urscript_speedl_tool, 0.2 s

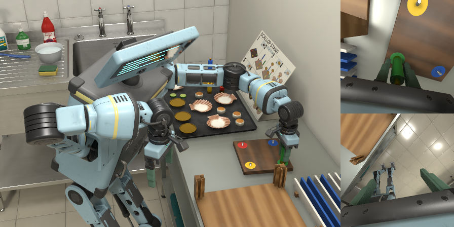R -42 902 1047, 0 100 0, -41 0 -91, 110. L 433 1133 1400, 0 100 0, -19 0 98, 32. Base. Camera 2092, -1 55 83, 100 1 0

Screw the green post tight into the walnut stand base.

speedl(in_tool([0.000, 0.000, 0.000, 0.00, 0.00, 0.00]), a=5) # right
rq_move(0) # right
speedl(in_tool([0.001, 0.000, -0.002, 0.00, -0.01, -1.76]), a=5) # left
rq_move(180) # left
set_base([0.000, 0.000, 0.00])
